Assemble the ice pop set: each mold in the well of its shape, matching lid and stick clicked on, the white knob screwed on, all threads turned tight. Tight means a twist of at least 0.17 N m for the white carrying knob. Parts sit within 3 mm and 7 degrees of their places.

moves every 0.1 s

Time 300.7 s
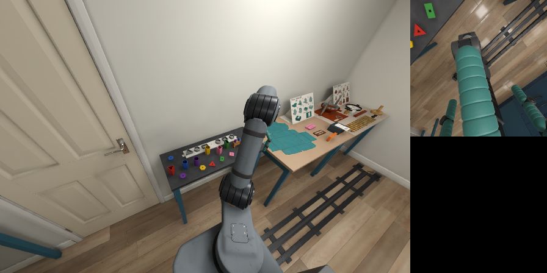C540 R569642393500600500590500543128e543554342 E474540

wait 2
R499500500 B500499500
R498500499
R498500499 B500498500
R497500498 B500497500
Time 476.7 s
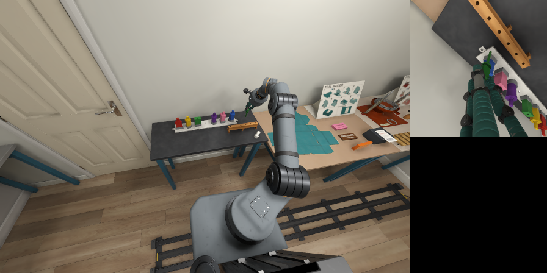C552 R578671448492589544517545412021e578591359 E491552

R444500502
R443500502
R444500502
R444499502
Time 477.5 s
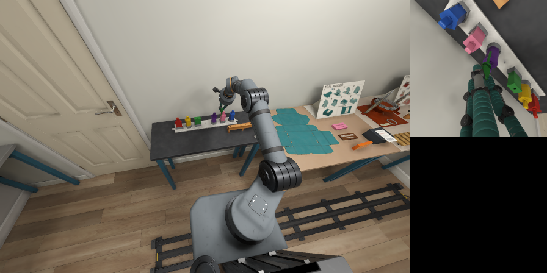C552 R530670450492589544517545412021e549587362 E491552

R444500501e464505506
R444500501
R445499502
R446499502500501500500
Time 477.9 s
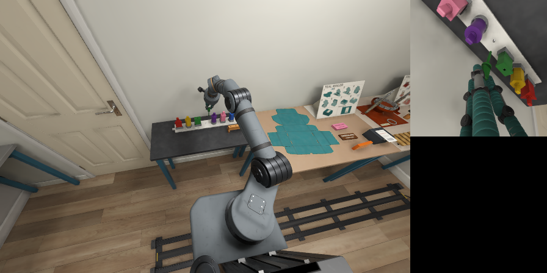C552 R506670451492590544517545412021e533589364 E491552

R448500502
R454502502
R463504502
R477507501
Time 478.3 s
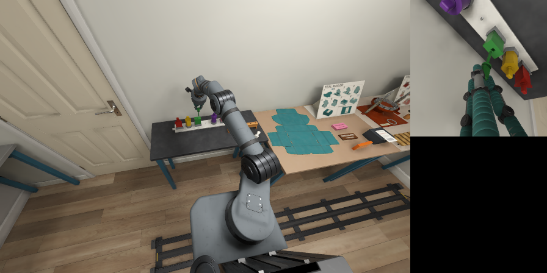C552 R487671451492590544517544412021e519593367 E491552

R488509501
R497507500
hold
R500500500
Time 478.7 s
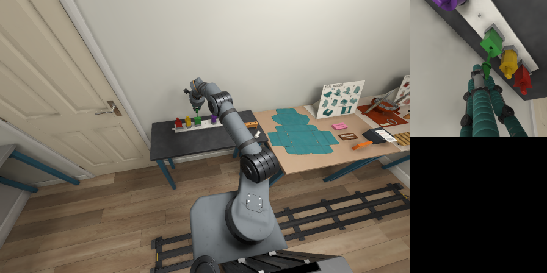C552 R485673451492589544516545412021e516596367 E491552

hold
hold
hold
R501504501
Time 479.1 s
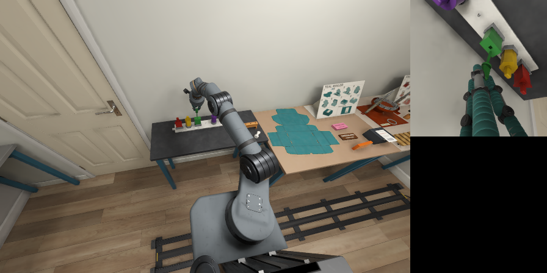C552 R485674452492589544516545412021e516596367 E491552

R501507502500499500500
R500509502
R500510501
R500511500
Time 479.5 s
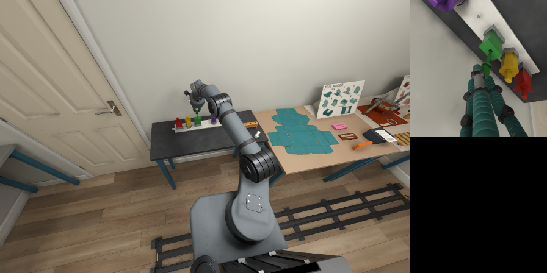C552 R485677452492590544517544412021e516598368 E491552

R501515500
R500521500
R500525500
R500523500
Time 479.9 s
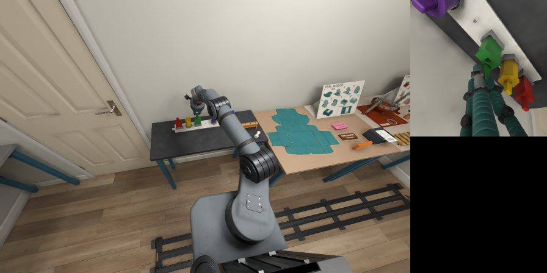C552 R486687452492590544517544412021e516603368 E491552

R500518500e501515500
R500513500
R501510499
R500514498
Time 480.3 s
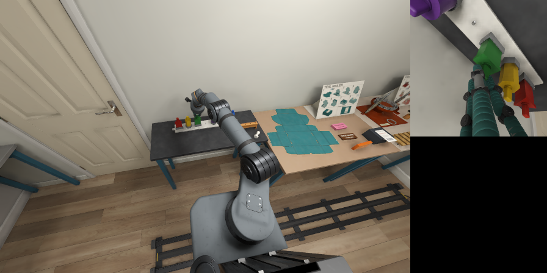C552 R485690453491589545517546413021e516608370 E491552

R500518498
R500518498
hold
hold
R500510499
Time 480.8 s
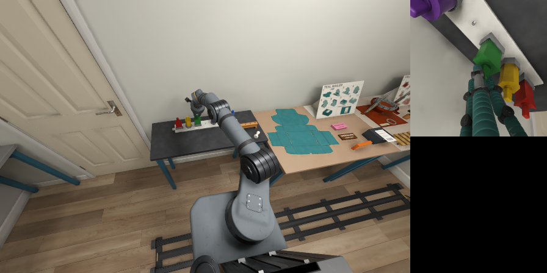C552 R485690453491589545517546413021e515608370 E491552

R500503499498500499510
R500502499
hold
hold
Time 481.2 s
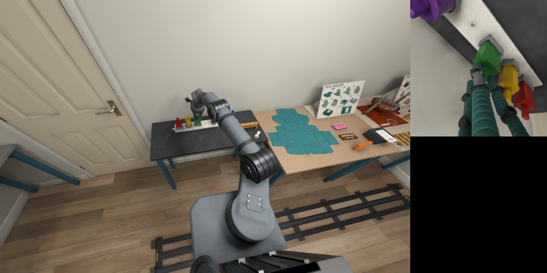C552 R486691452492590543518544412031e516607369 E491552

hold
hold
hold
R500491500
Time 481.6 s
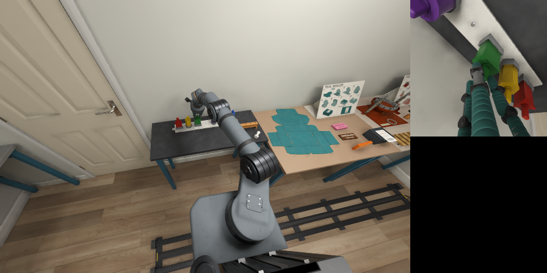C552 R486691452492590544517544412031e516607369 E491552

R500481499500500500522
R503469499500501500500
R508464497500502500500
R523468493501505500500
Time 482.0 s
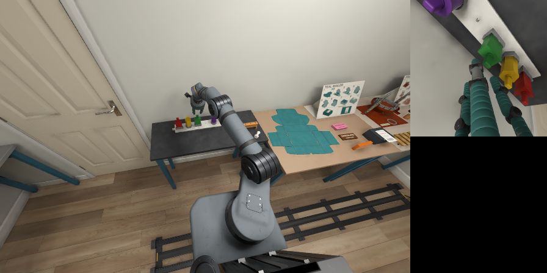C552 R487679451492589544516545412048e518599367 E491552

R539480488502507500500
R550490486502509500500
R553497485501509500500
R552500485501509499500
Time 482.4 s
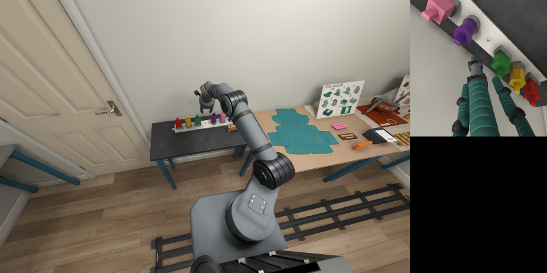C552 R506673446498588548505548412053e530589360 E491552

R552500484501509499500e531491482
R552500484501509500500
R553500484501510500500
R553500485501510499500
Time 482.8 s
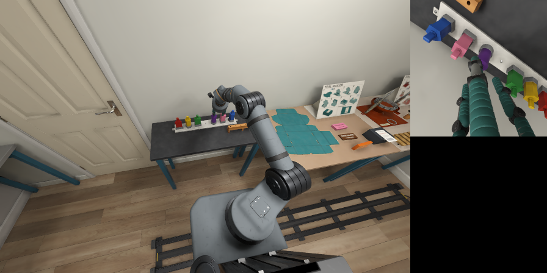C552 R529673439505587550493550414053e544585352 E491552

R552500484501509499500
R552500484502509499500
R552499484502509500500
R552500484501509500500
